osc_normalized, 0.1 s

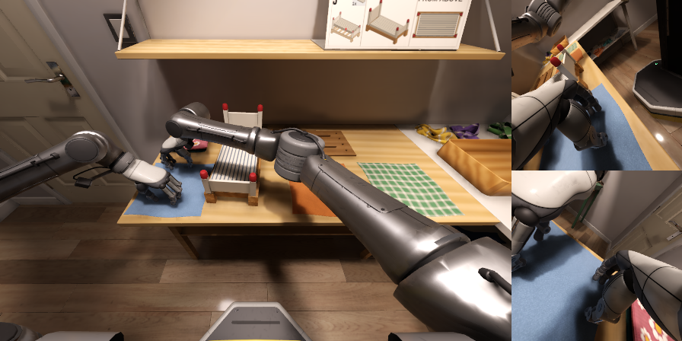R 625 302 809, 4 0 -100, 1 100 0, 56, tips 13 14 134, 25 85 135, 6 86 135, -11 84 131. L 464 305 809, 0 0 -100, 2 100 0, 44, tips 14 -21 134, 25 -81 135, 6 -82 135, -11 -82 132. Base. Head 0 45. Camera 136 4 1276, 70 0 -71, 0 -100 0

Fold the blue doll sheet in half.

[0.001, -0.002, -0.013, 0.000, 0.000, 0.000, 0.07, 0.001, 0.008, 0.000, 0.000, 0.000, 0.000, 0.000, 0.000, 0.000, 0.000, 0.000, 0.000, -0.001, -0.001, -0.015, 0.000, 0.000, 0.000, 0.14, 0.000, 0.000, 0.000, 0.000, 0.000, 0.000, 0.000, 0.000, 0.000, 0.000, 0.000, 0.000, 0.000, 0.000, 0.000, 0.000, 0.000]
